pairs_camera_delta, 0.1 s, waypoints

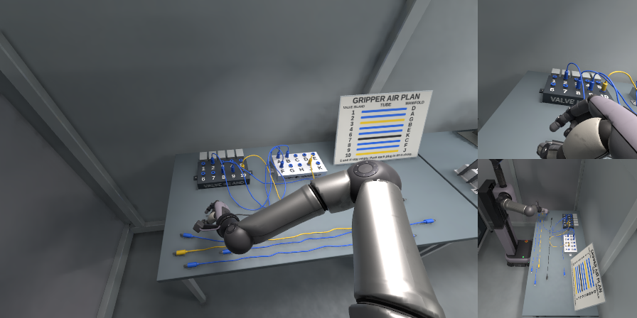R -105 183 617, -65 43 62, 18 -71 68, 10, tips 13 23 104, 13 55 105, 5 36 62, -8 34 55. Base. Camera 676, 0 -70 -72

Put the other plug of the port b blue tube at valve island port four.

position x=-34 y=+58 z=+19 rotation rx=+0.6 ry=-2.8 rz=+1.3 grip=-1 thumb thumb_x=+0 thumb_y=+0 thumb_z=+0 index index_x=+0 index_y=-1 index_z=+0 middle middle_x=+0 middle_y=+1 middle_z=+0 ring ring_x=+0 ring_y=+0 ring_z=-1 | base forward=+0 left=+0 turn_left=+0.0
